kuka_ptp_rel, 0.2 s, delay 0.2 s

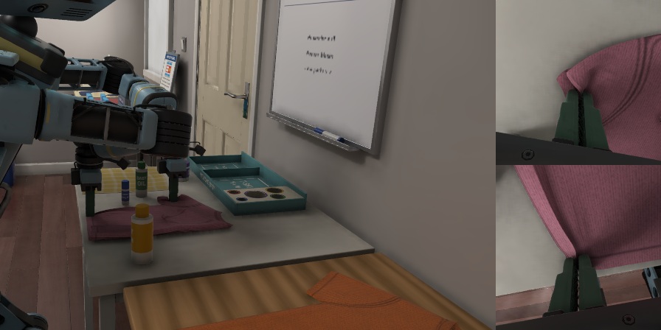R joints 108 -8 -105 110 76 -80 120, 252 100 795, -2 1 -100, 0 -100 -1, 4. L joints 118 35 -111 104 -96 69 -110, 484 162 795, 1 0 -100, 0 -100 0, 3. Torso joints 391. Base. Camera 188 -1066 1248, 38 89 -26, 93 -37 7

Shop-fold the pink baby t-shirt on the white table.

R: PTP_REL {A1 -0.04, A2 0.86, A3 0.30, A4 1.17, A5 -0.78, A6 0.65, A7 0.31}
R: GRIP(6.3)
L: PTP_REL {A1 0.78, A2 -0.82, A3 0.05, A4 0.09, A5 0.42, A6 1.53, A7 0.72}
L: GRIP(4.9)
